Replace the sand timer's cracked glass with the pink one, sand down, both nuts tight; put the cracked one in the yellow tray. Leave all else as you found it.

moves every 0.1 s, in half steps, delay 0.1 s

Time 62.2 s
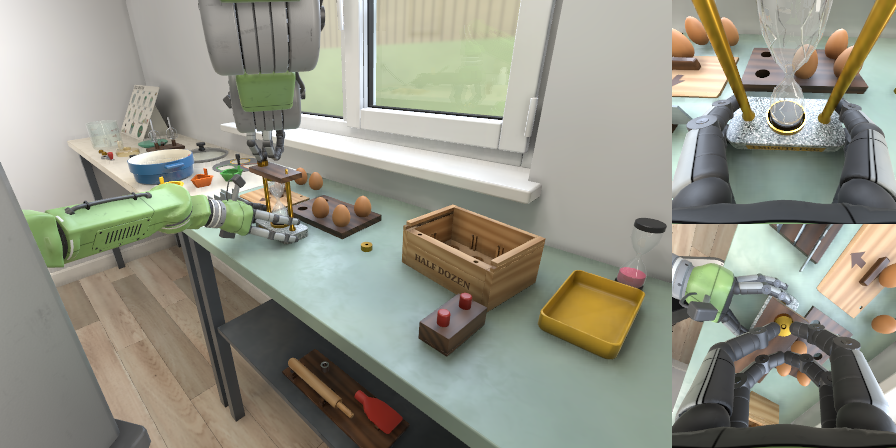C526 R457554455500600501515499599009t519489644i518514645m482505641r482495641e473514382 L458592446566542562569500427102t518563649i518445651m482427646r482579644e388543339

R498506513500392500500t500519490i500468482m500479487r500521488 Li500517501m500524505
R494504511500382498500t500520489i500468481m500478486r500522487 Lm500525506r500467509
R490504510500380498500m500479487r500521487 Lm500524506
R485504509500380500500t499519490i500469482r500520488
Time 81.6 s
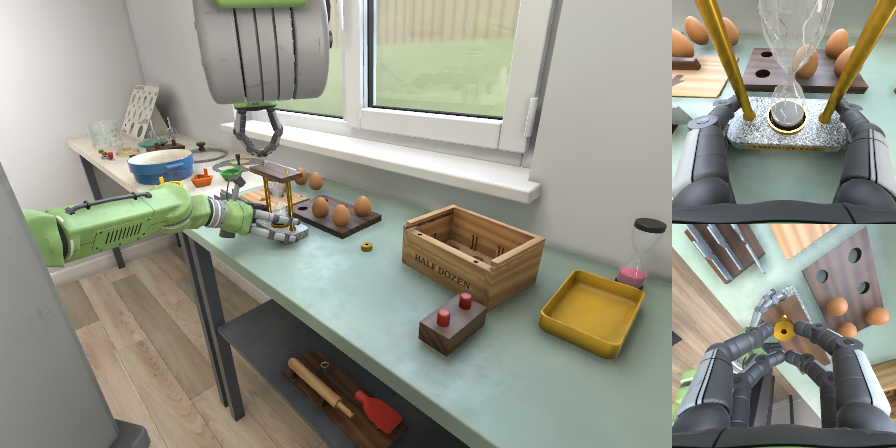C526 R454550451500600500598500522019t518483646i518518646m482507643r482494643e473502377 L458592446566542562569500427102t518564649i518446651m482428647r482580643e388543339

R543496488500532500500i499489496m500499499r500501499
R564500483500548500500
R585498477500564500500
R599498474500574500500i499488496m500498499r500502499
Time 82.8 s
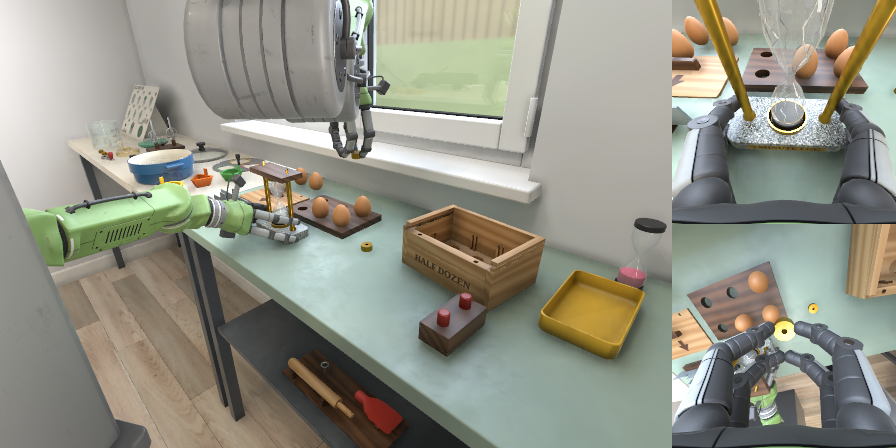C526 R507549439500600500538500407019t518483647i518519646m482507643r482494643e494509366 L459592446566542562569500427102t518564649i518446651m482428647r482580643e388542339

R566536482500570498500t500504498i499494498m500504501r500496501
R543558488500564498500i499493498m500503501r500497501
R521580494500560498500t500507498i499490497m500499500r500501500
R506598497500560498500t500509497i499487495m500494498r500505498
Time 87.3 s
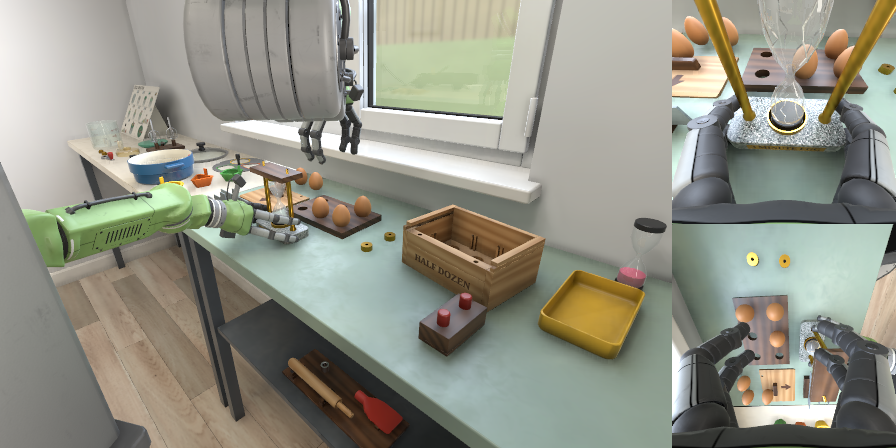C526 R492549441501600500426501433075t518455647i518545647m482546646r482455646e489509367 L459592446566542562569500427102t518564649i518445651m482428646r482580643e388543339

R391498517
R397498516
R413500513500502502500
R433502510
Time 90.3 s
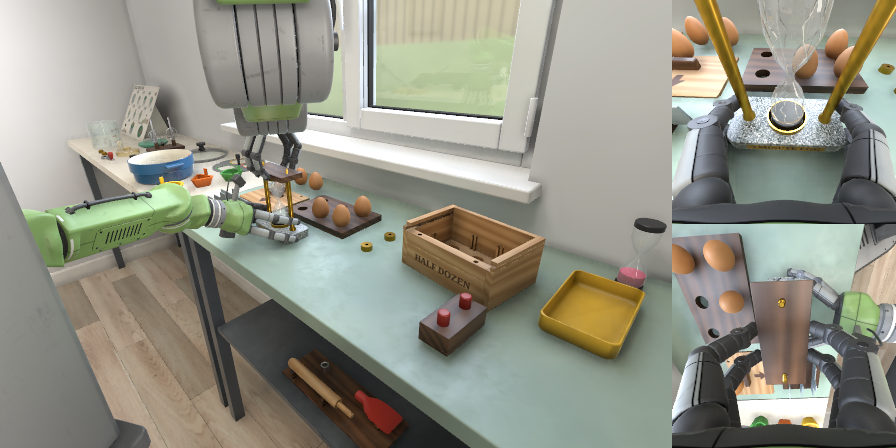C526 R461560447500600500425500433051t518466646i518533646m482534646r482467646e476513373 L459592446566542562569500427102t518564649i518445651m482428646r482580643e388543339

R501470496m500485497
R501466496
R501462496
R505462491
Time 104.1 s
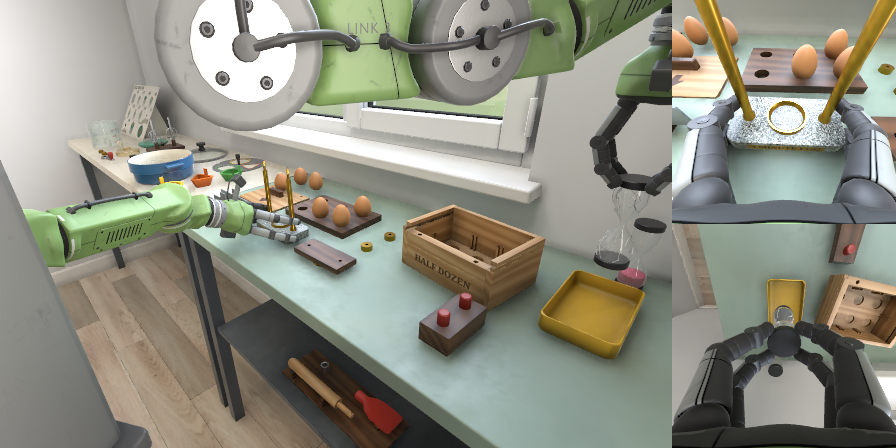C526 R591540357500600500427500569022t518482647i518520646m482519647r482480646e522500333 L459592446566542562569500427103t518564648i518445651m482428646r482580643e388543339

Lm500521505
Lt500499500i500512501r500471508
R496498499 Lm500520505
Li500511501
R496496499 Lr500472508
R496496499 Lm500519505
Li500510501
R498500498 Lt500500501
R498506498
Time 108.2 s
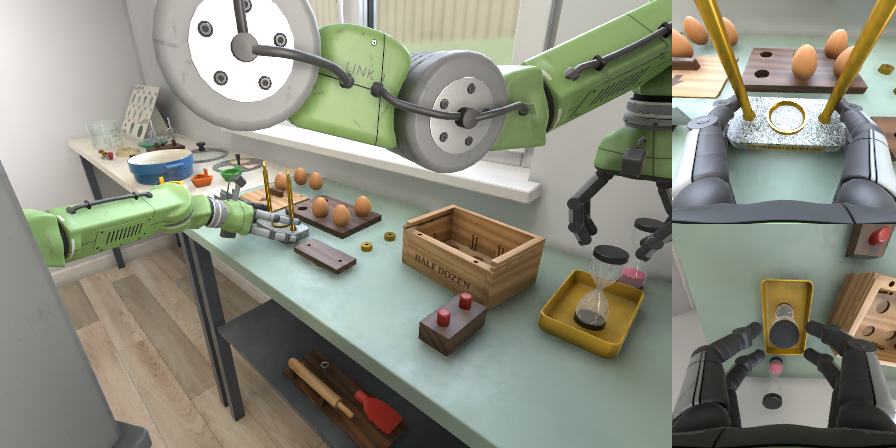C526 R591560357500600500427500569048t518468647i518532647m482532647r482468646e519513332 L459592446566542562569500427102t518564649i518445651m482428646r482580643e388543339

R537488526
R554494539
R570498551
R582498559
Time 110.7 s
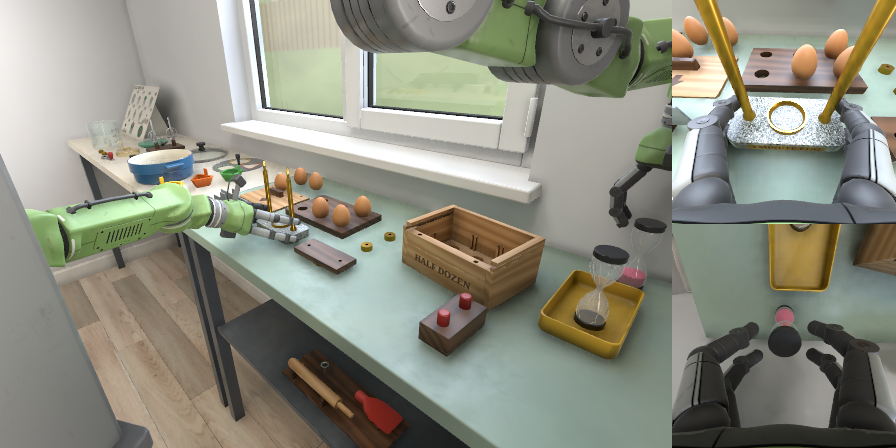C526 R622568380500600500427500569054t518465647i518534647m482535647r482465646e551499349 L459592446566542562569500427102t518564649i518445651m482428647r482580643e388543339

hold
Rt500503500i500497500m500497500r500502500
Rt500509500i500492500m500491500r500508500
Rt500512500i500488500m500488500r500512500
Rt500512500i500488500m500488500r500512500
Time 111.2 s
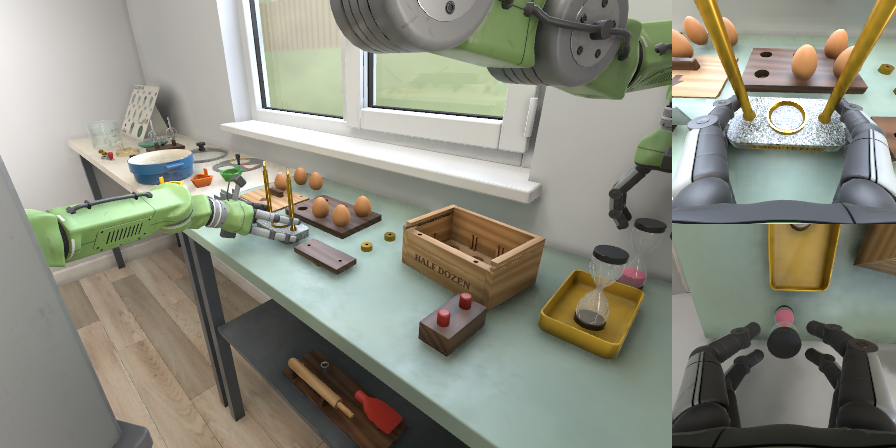C526 R622568380500600500427500569048t518468647i518532647m482532647r482468646e551499349 L459592446566542562569500427102t518564649i518445651m482428647r482580643e388543339

Rt500504499i500494499m500494499r500505499
Rt500514495i500480493m500479493r500519494
Rt500502500i500498500m500497500r500503500
Rt500507498i500490497m500490497r500510497
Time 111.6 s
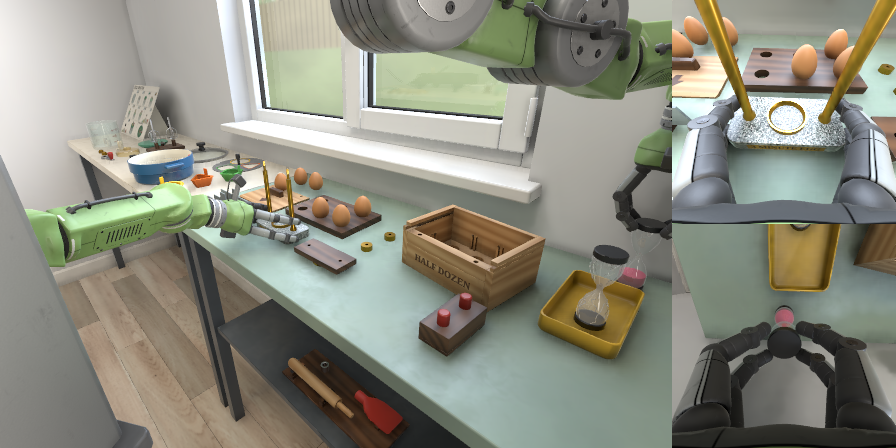C526 R622568380500600500427500569021t518481645i518518645m482519645r482481645e551499349 L459592446566542562569500427102t518564649i518445651m482428647r482580643e388543339

Rt500513495i500482493m500482492r500518493
hold
Rt500510497i500486495m500486495r500514495
Rt500507497i500489496m500489496r500511496
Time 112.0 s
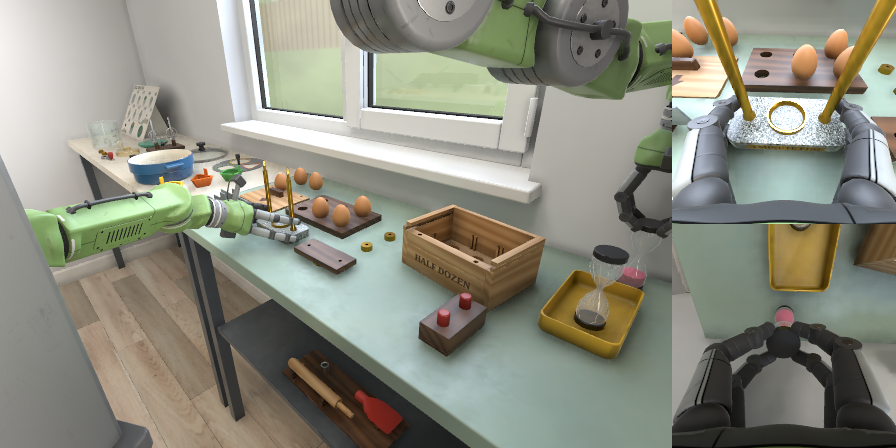C526 R622568380500600500427500569016t519483645i518516645m482516645r482483645e551499349 L459592446566542562569500427102t518564649i518445651m482428647r482580643e388543339

Rt500506498i500491497m500491497r500509497
Rt499504499i500493498m500493498r500507498
Ri500495498m500495498r500506498
Rt499503499i500496499m500496499r500504499
R497490496t500502499i500497499m500497499r500503499
R497480496i500497499m500497499
R494466499r500503499
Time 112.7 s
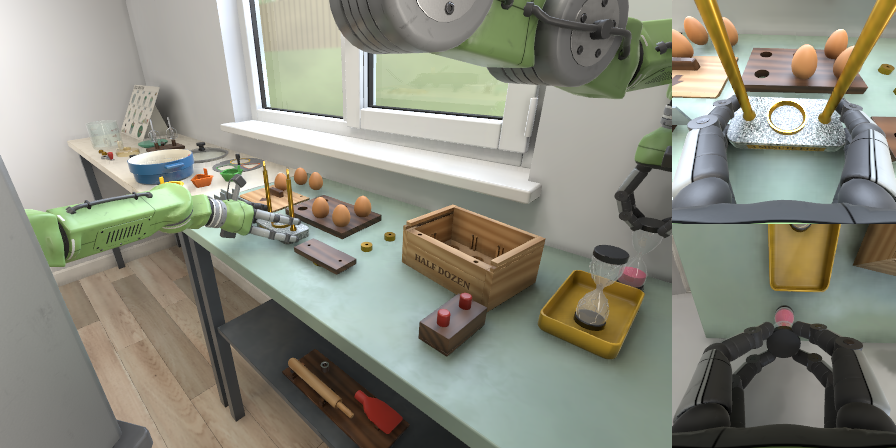C526 R622567380500600500427500569019t519482646i518517645m482517645r482482645e551499349 L459592446566542562569500427102t518564649i518445651m482428647r482580643e388543339

R490452500500498500500
R486432499500496500500t500503498i500495498m500495498r500505498
R480418500500494500500t500504499e490470500 Le500502502
R472408503500494500500i500494498m500494498r500506498
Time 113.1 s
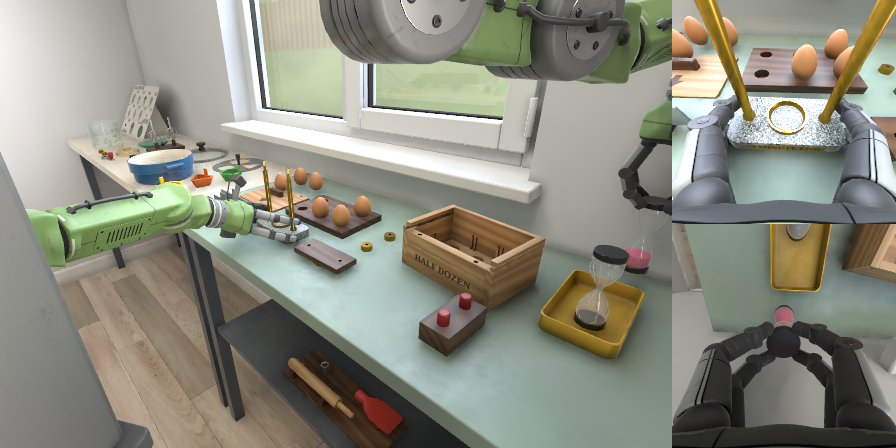C526 R620556380500600500426500567019t519482645i518517645m482517645r482482645e550498349 L459592446566542562569500427102t518564649i518445651m482428647r482580643e388543339

R461408511500490502500t499507498i500490497m500490497r500510497 Lr500467509
R445422524500486502500 Lm500524505
R432446539498482502500t499506498i500492497m500492497r500508497
R418468551498478502500t500504498i500494498m500495498r500506498
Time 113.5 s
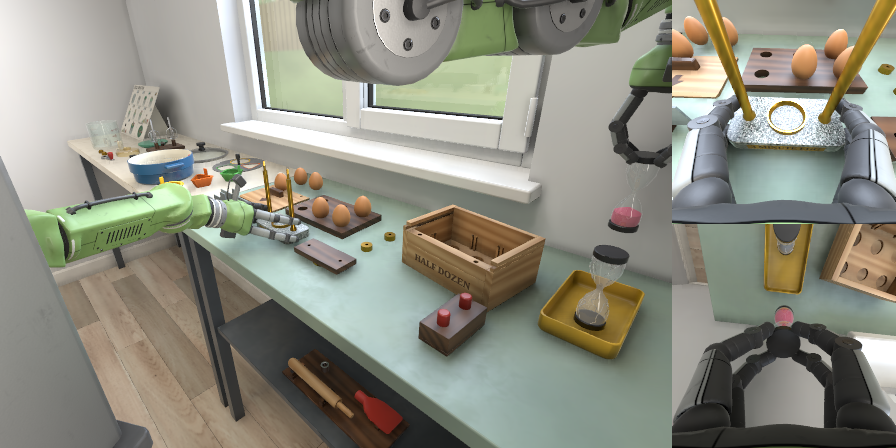C526 R612539383501600501421500561017t518483646i518516645m482516645r482483645e544492349 L459592446566542562569500427102t518564649i518445651m482428646r482580643e388543339

R409484559500474502500t500503499i500496499m500496499r500504499
R405492562500474500500t500502499i500497499m500497499r500503499 Li500516501r500468509
R405492562500474500500
R405494560498472502500
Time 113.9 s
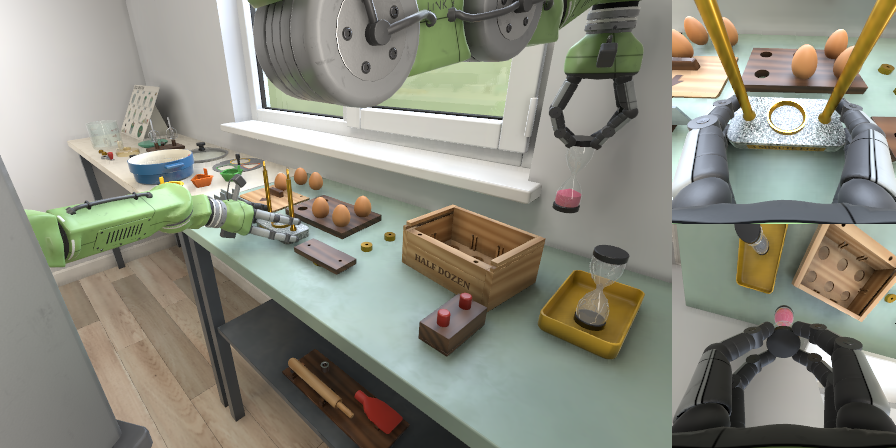C526 R594536396501600500411501546019t519482645i518517645m482517645r482482645e533493352 L459592446566542562569500427102t518564649i518445651m482428646r482580643e388543339

R403494560498472502500t500503499i500495498r500505498 Lm500523505
R403494558500472502500t500504499m500495498r500506498e452496515 Le500502502
R402494556500472502500i500494498e451496513
R402494554500472502500m501494498e456498514
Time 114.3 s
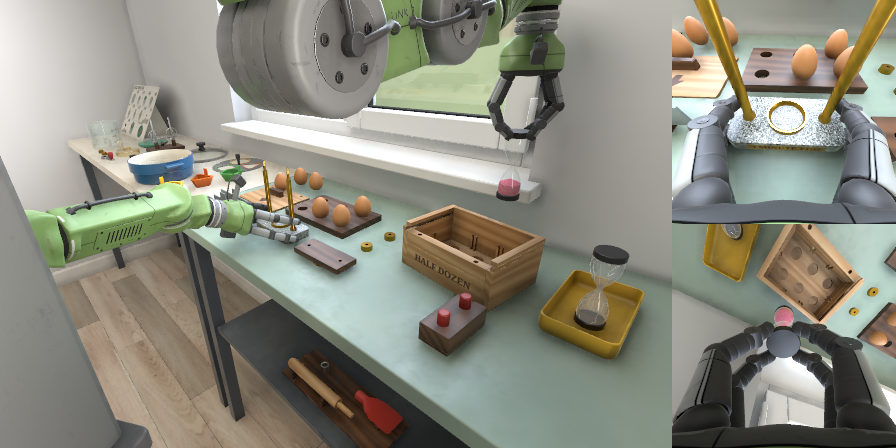C526 R574535409500600500404500527018t519482645i518517645m482517645r482482645e522493356 L459592446566542562569500427102t518564649i518445651m482428646r482580643e388543339

R402492554500470500500m501495498e458500516 Li500515501
R402494552500470500500i501495498e460498515
R402494552500470502500t499503499m501496499r501505499e462496517 Le500500502
R401496550500470502500i501496498m501497499r501504499e465498518
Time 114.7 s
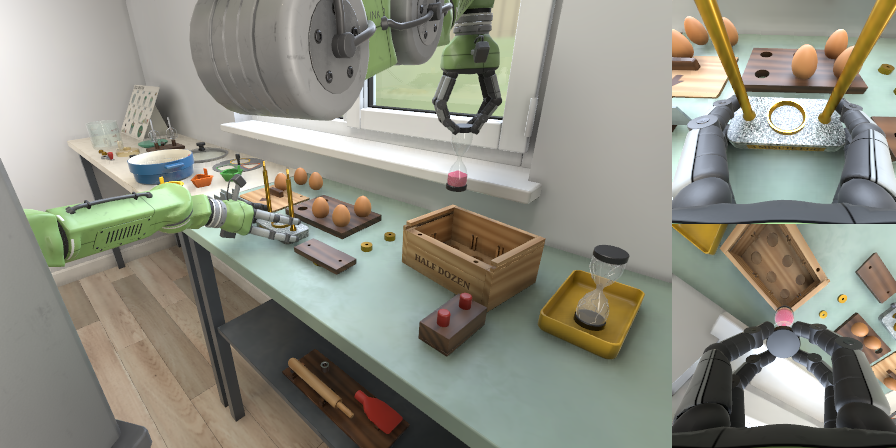C526 R553534421501600500400501506018t519482646i518517645m482517645r482482645e513493359 L459592446566542562569500427102t518564649i518445651m482428646r482580643e388543339

R401496550500470502500i501496499m501497499r501504499e465500520
R401496550500470500500i501496499m501497499r501504499e465498522
R401496550502470500500i501496499m501496499r501504499e466496524
R401496548502470502500
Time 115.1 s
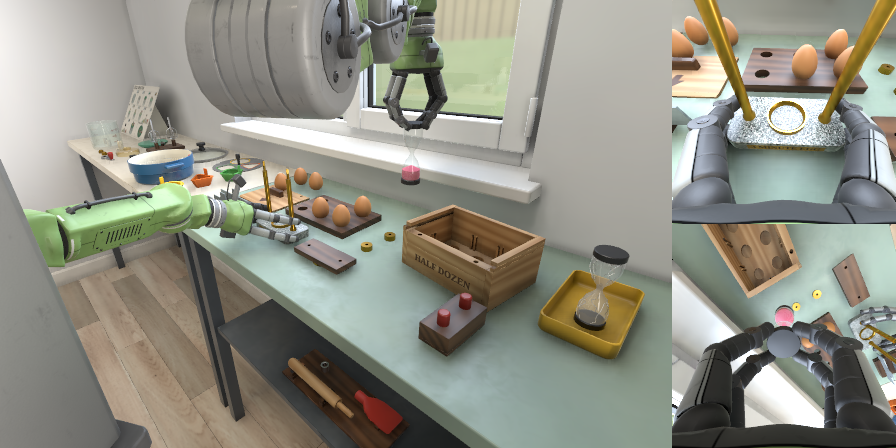C526 R533534432501600500401501483019t518482646i518517645m482517645r482482645e505493363 L459592446566542562569500427102t518564649i518445651m482428646r482580643e388543339

R401498546500470502500
R401498546500470502500
R398498544500472502500t500502499i501496499m501497499r501503499
R398498544502472500500i501496499m501497499r501503499
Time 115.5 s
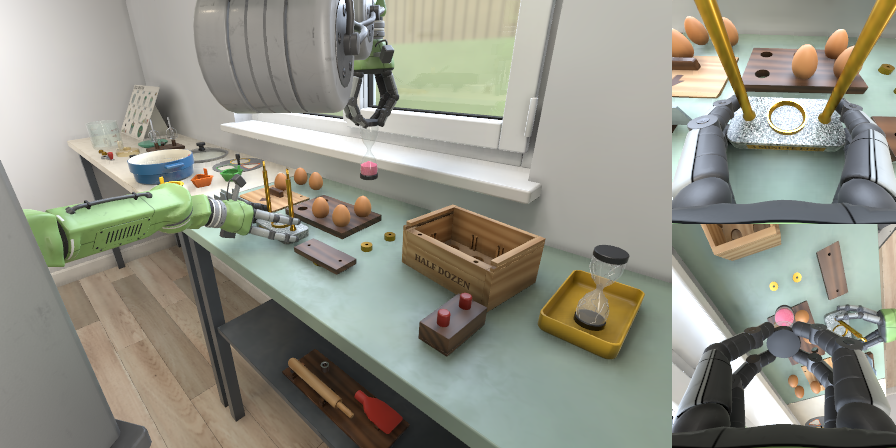C526 R512533442500600500407500462019t518482646i518517645m482517645r482482645e497492369 L459592446566542562569500427102t518564649i518445651m482428646r482580643e388543339

R400498542502472500500i501496499m501497499r501503499
R399498540502474502500t500503499i501495498m501496498r501505498
R399498538500474502500t500504499i501494498m501494498r501506498
R402502532500476502500i501493498m501494498r501506498
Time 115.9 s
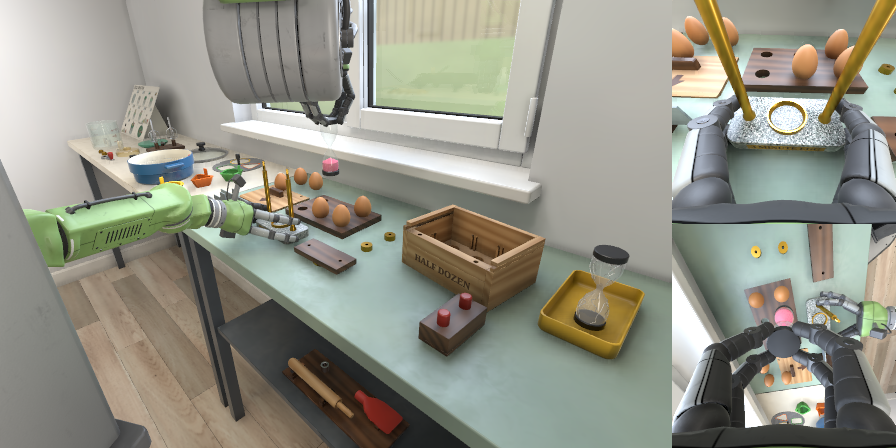C526 R490534452500600500417500445019t519482645i518517645m482517645r482482645e489490376 L459592446566542562569500427102t518564649i518445651m482428646r482580643e388543339

R404506521502478500500t499505498m501494498
R411514493502484500500i501494498m501494499r501506498
R421522467502492502500t499504499i501495498m501495499r501505498
R437532454t500503499i501495498m501495499r501505498 Lm500522505
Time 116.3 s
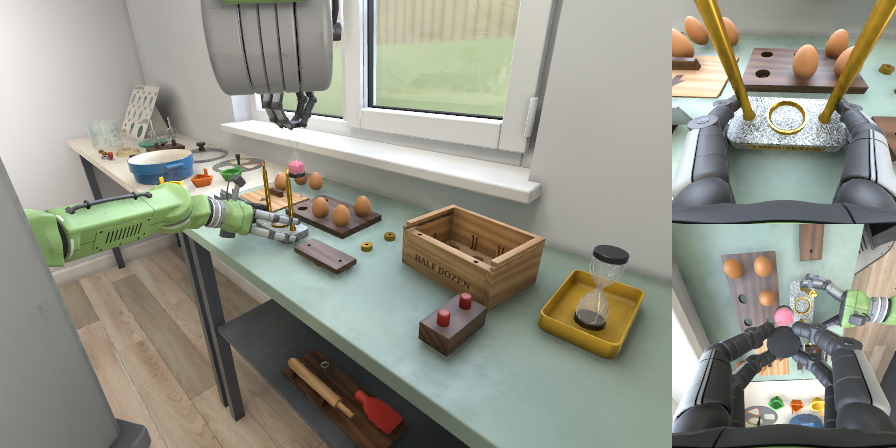C526 R470536454501600500425500434018t518483645i518517645m482517646r482482645e480490380 L459592446566542562569500427102t518564649i518445651m482428646r482580643e388543339

R452540458i501495498m501495498r501505498e484532466 Le500502502
R473554472t500503499i501496499m501496499r501504499
R487568486i501496499m501496499r501504499 Lt500497500
R497568494i501496499m501497499r501504499 Lr500469508
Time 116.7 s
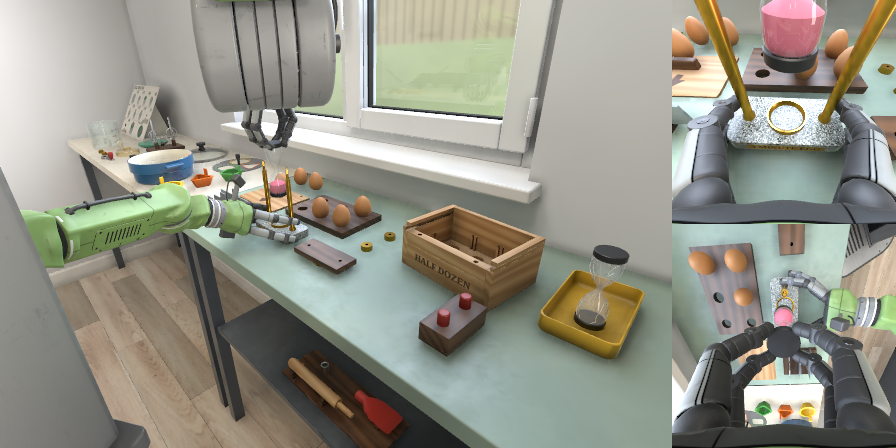C526 R461546447500600500425500433018t519482645i518517645m482517646r482482645e476498373 L458592446566542562569500427102t518563649i518445651m482428646r482579643e388543339

R499558496t500502499i501496498m501497499r501504499
R502540498i501496498m501497499r501503499 Li500514501r500470508
R502526498i501496499m501497499r501503499 Lt500499500i500513501m500521505r500471508
Rt499503499i501495498m501496498r501505498 Lm500520505r500472508
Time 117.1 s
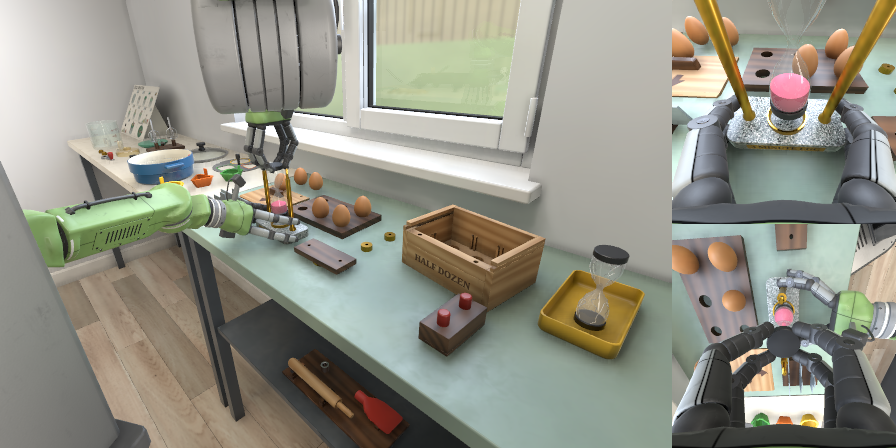C526 R461557447500600500425500433019t519482645i518517645m482517646r482482645e476505372 L458592446566542562569500427102t518563648i518445651m482428646r482579643e388543339

R501502496t499504499i501493498m501493498r501507498 Li500512501m500519505
Rt499505499i501493498m501493498r501507498 Li500511501r500473508
Rt500505498i501492497m501493497r501508497 Lt500499500
Ri501493498m501494498r501507498 Lm500518505
Rt500503498i501495498m501495498r501505498 Lt500500501
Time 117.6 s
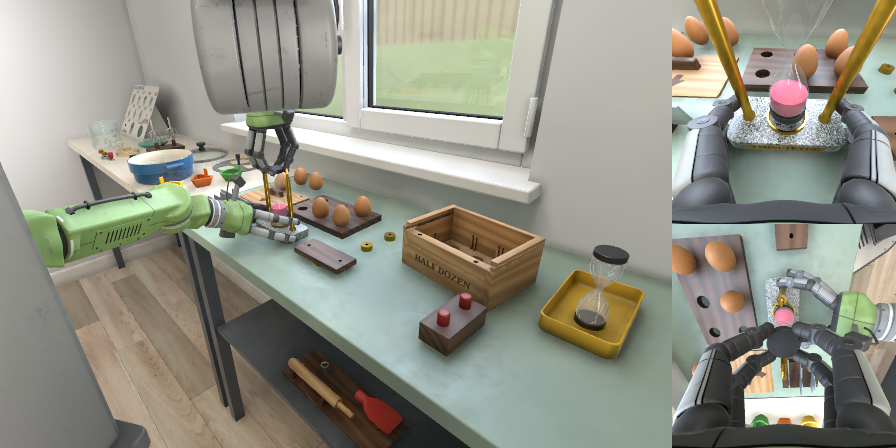C526 R461559447500600500425500433018t518482646i518516645m482517645r482482645e476506372 L458592446566542562569500427103t518564648i518445651m482428646r482579643e388543339

Rt500503499i501495499m501496499r501505499 Li500510501r500474508
Rt499504499i501494498m501495498r501506498 Li500511501
R502498498t499506498i501491497m501491497r501510497 Lt500496501i500516501m500524506r500469509
R504498497i501491496m501491497r501510496 Lt500493501i500520501m500529506r500465509
Ri501492497m501492497r501508497 Lt500492501i500522501m500530506r500463509
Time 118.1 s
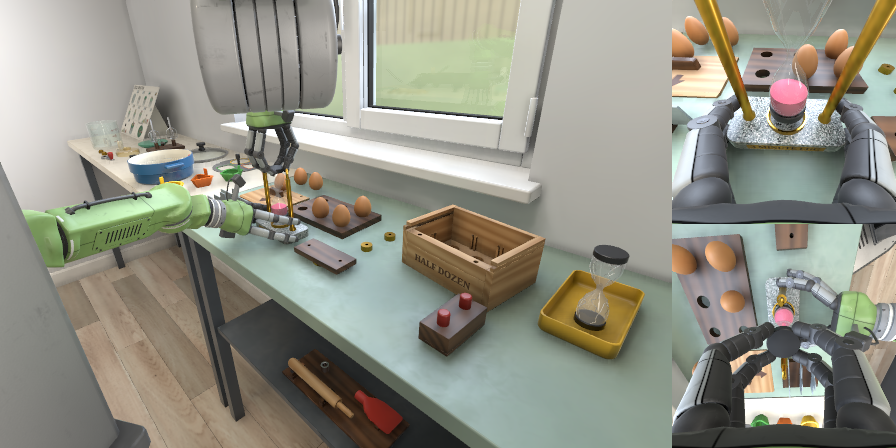C526 R461559447500600500425500433018t518482645i518516645m482517645r482483645e476506372 L458592446566542562569500427103t518564649i518445651m482427646r482579643e388543339

Rt500505499i501493498m501493498r501507498 Lr500464509
Rt500504499i501494498m501494498r501506498 Lt500494501i500520501
Ri501494498m501494498r501506498 Lt500495501i500519501m500528506r500466509
R500502498t500503499i501495498m501495498r501505498 Lt500496501i500518501m500526506r500467509
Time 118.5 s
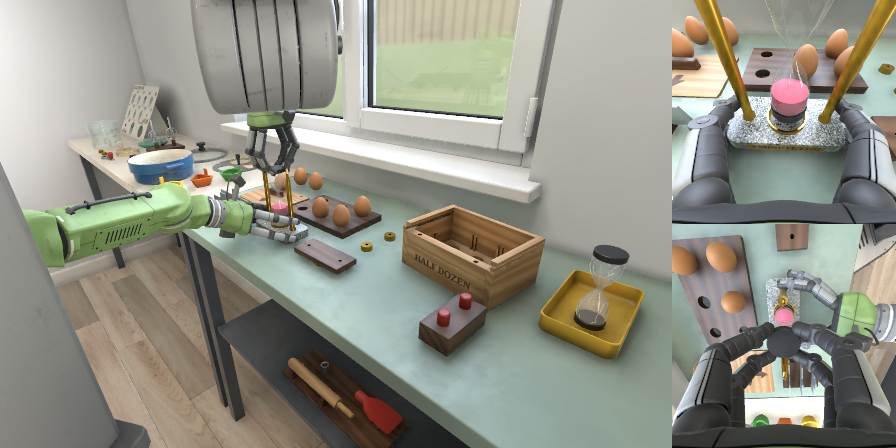C526 R462559447500600500425500433018t518483646i518516645m482517645r482483645e476506372 L458592446566542562569500427102t518563649i518445651m482428646r482579643e388543339

R500506498t500502499i501496499m501497499r501504499 Lt500497501i500517501r500468509
R500510500i501497499m501498499r501503499 Li500516501m500525506r500469509
R500514500t499502499i501497499m501498499r501503499 Lm500524506
R500514498i501496498m501496499r501504498 Lr500468509
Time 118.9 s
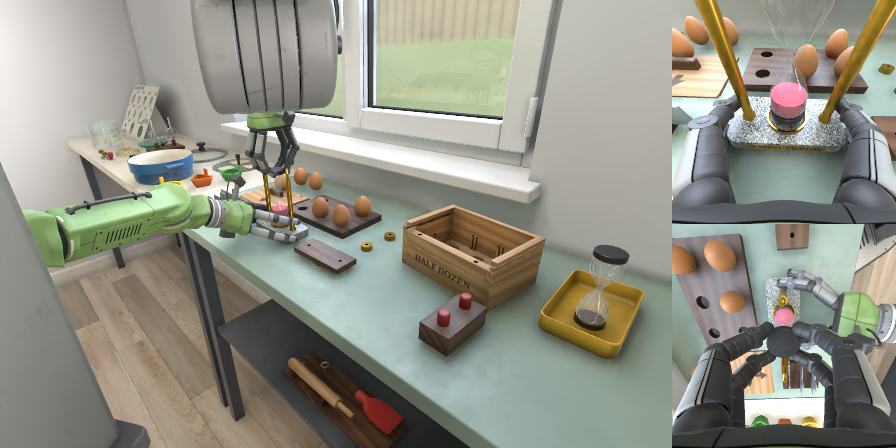C526 R461560447500600500425500433019t519482645i518517645m482517645r482482645e476506372 L458592446566542562569500427102t518564649i518445651m482428646r482580643e388543339

R499512496t499503499i501494498m501495498r501506498 Lt500495501i500517501m500525506
R501510496t500505499i501493498m501493498r501507498 Lm500526506r500467509
Rt500506498i501492497m501492497r501508497 Li500518501r500466509
Ri501492497m501492497r501508497
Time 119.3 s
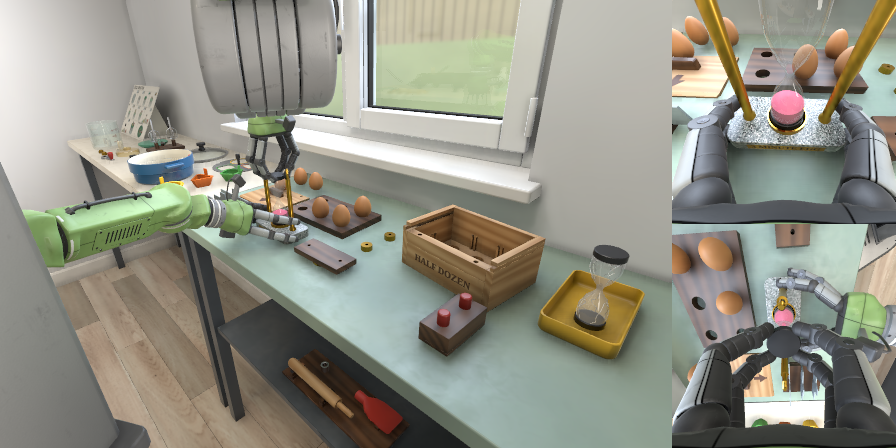C526 R461563447500600500425500433018t518482645i518517645m482517645r482483645e476508372 L458592446566542562569500427102t518563649i518445651m482428647r482580643e388543339

Rt500504499i501493498m501493498r501507498
Rt500503499i501494498m501495498r501505498
Ri501495498m501495499r501505499
Rt499503499i501495499m501496499r501504499
Rt500501499i501498499m501498499r501502499
Rt501500500i500499500m500499500r500501500
Rt500499500i500501500m500501500r500499500
Rt500498500i500502500m500502500r500499500
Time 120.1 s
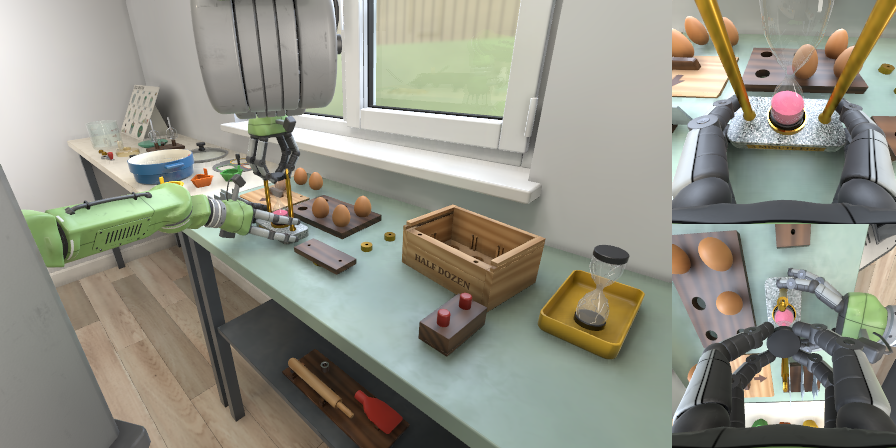C526 R461563447500600500425500433019t519482645i518517645m482517645r482482645e476508371 L458592446566542562569500427102t518563649i518445651m482428647r482580643e388543339

Rt499498500i500502500m500503500r500498500
Rt500497500i500503500m500503500r500497500
Rt500491501i500510501m500510501r500489501
Ri500510501r500489501
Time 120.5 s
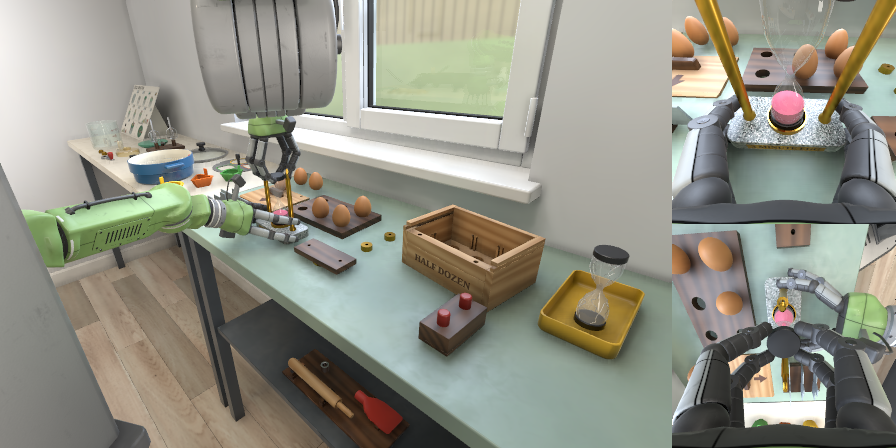C526 R462563447500600500425500433024t519480646i518519645m482520645r482480645e476508371 L458592446566542562569500427102t518563649i518445651m482428647r482580643e388543339

Rt500493501r500493501
hold
Rm500502500
hold
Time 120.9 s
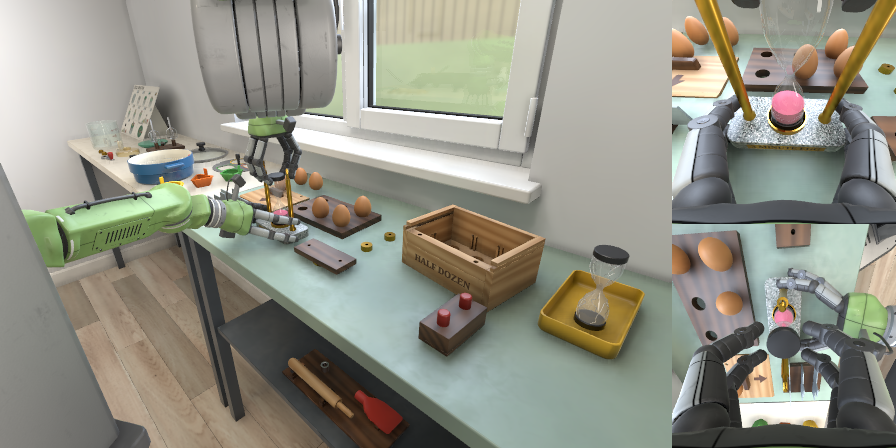C526 R462563447500600500425500433043t519470647i518529646m482529646r482470646e476508371 L458592446566542562569500427102t518563649i518445651m482428647r482580643e388543339

hold
R500496498
R500492498
R500484498
R502470498
R502454498
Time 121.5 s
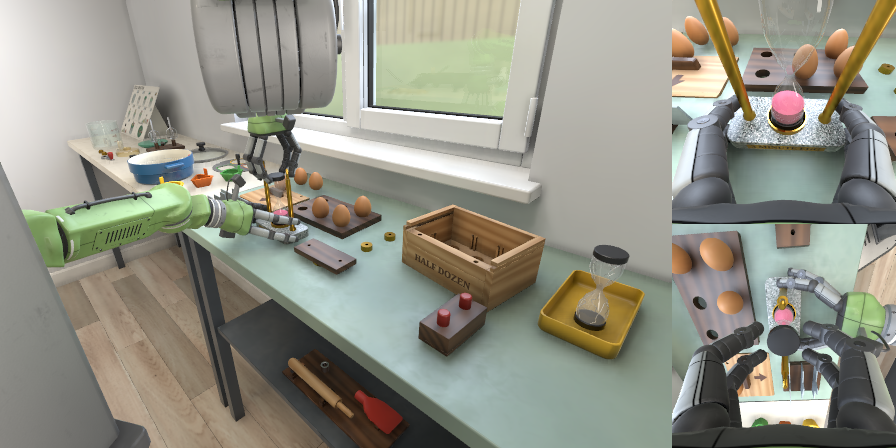C526 R461562447500600500425500433043t519470647i518529646m482530646r482470646e476507372 L458592446566542562569500427102t518563649i518445651m482428647r482580643e388543339

R503446495
R505448491
R513462479t500494500i500506500m500506500r500494500
R526480465t500489500i500512500m500511500r500489500
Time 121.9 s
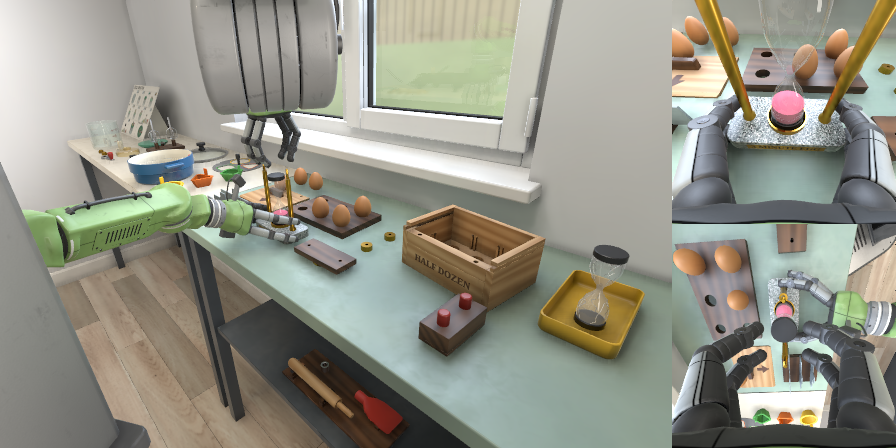C526 R462552447500600501425500433043t519470647i518529646m482530646r482470646e477503372 L458592446566542562569500427102t518563649i518445651m482428647r482580643e388543339

R539494446498498500500t500485500i500516500m500515500r500485500
R553498430
R560500416r500493500
R564500412
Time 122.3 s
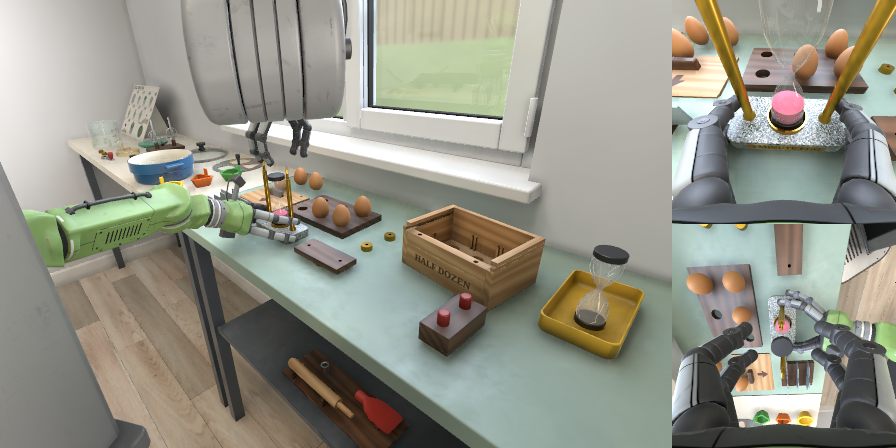C526 R469549437500600500426500433072t519456647i518544646m482543646r482457647e481504362 L458592446566542562569500427102t518563649i518445651m482428647r482580643e388543339

R564502412500498498500
R560506416e519520425
R552520428e513532439 Le500504500
R539540446
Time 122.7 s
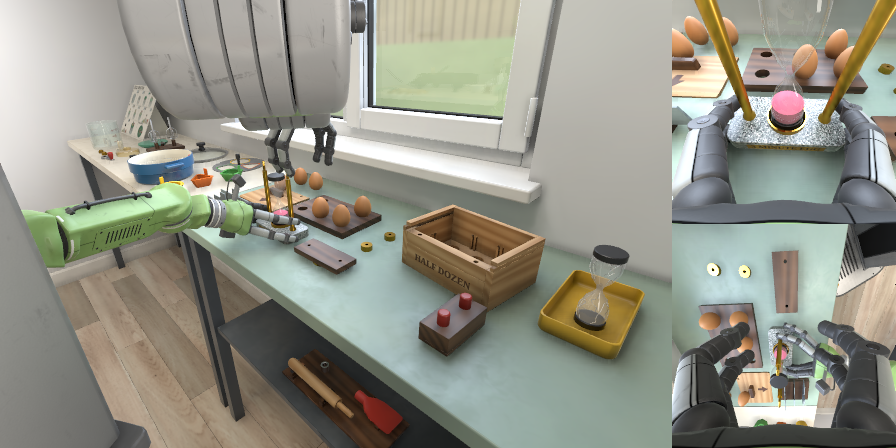C526 R482549419500600501426501432076t519454647i518546646m482545646r482454647e486508344 L459592446566542562569500427102t518563649i518445651m482428647r482579643e388543339

R526564465
R513586483e502540477 Li500517501m500525506e500498500
R503598493e500542486 Le500496500
R499602496500498500500e500546490 Le500496500
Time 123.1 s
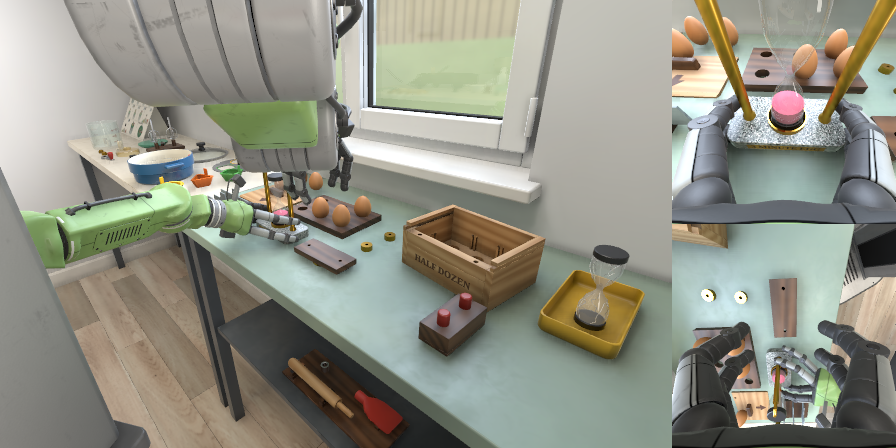C526 R489562411500600500427500432076t519454647i518546646m482546646r482454647e487516336 L459592446566542562569500427102t518563649i518445651m482428647r482579643e388543339

R500594498e501542492
R500578498e499534494 Le500504498
R497556496
R498534498
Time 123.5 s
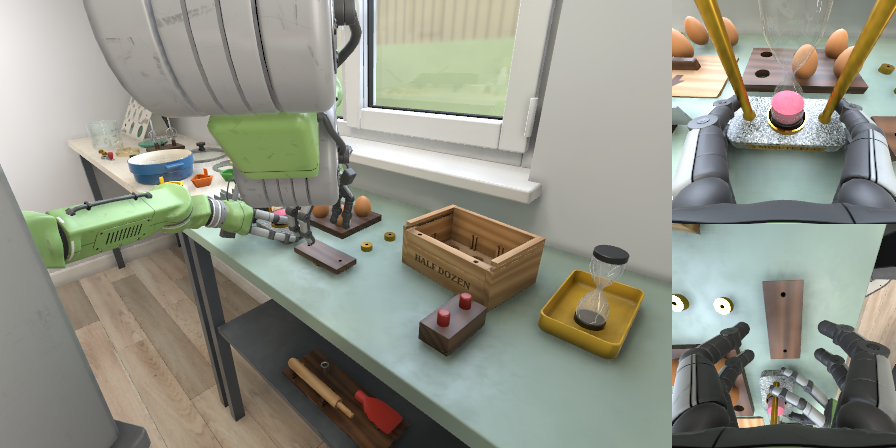C526 R489582411500600500427500431076t519454647i518546646m482546646r482454647e487525334 L459592446566542562569500427102t518563649i518445651m482428647r482579643e388544339

R500518498
hold
hold
hold
